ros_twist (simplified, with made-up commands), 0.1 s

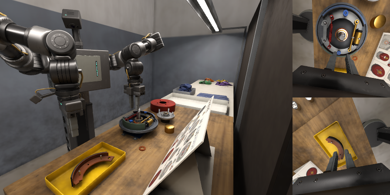R 550 -226 172, 0 0 -100, -100 5 0, 22. L 488 106 167, 1 0 -100, 98 18 1, 28. Base. Camera 1039 -355 425, -68 68 -27, 70 71 2

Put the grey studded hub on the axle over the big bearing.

right_twist: {linear: {x: 0.000, y: 0.000, z: 0.000}, angular: {x: 0.00, y: 0.00, z: 0.00}}
right_gripper: {position: 0.022}
left_twist: {linear: {x: 0.022, y: 0.210, z: -0.031}, angular: {x: -0.01, y: 0.08, z: -0.54}}
left_gripper: {position: 0.068}
cmd_vel: {linear: {x: 0.000, y: 0.000}, angular: {z: 0.00}}
